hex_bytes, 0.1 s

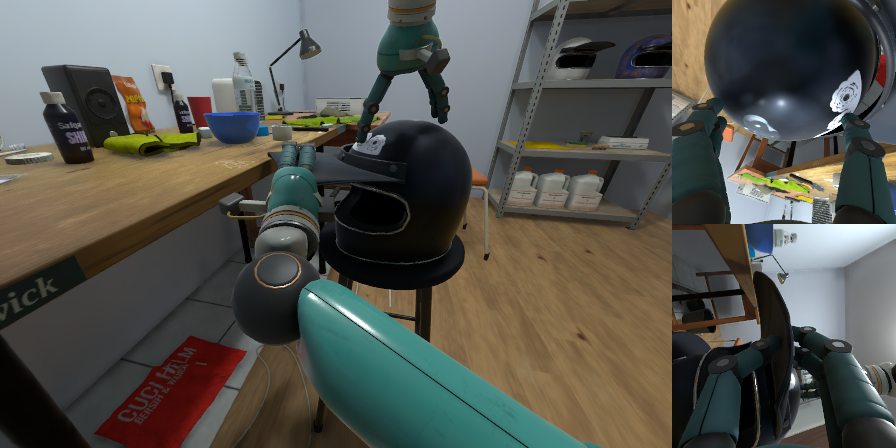R -49 88 389, -2 -24 97, 3 -97 -24, 0, tips 0 -11 144, 12 6 146, -12 4 145. L 115 42 484, 11 90 41, -95 22 -23, 126, tips 0 75 146, 12 -74 146, -12 -74 147. Camera 107, 0 44 90, 100 0 0

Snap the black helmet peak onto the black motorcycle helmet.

800800800800800800FFF8008008008008008008008008007FF7FF814800800800000800800800800800800800800800
